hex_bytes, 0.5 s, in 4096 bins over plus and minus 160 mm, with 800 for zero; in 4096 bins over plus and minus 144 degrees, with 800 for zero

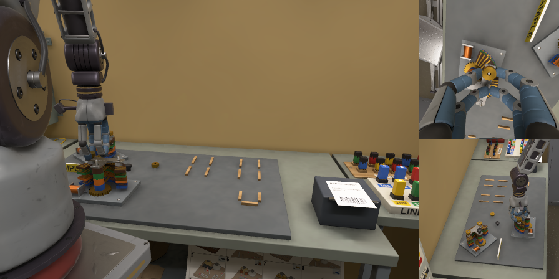R -301 272 724, 0 100 0, -11 0 99, 19, tips 18 -17 146, 18 18 147, -18 6 143, -18 -7 142. Base. Camera 388, 0 31 95, 100 -1 0

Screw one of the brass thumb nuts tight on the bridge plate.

8757358008047FDB90F66800800800800800800800800800800800800800800800
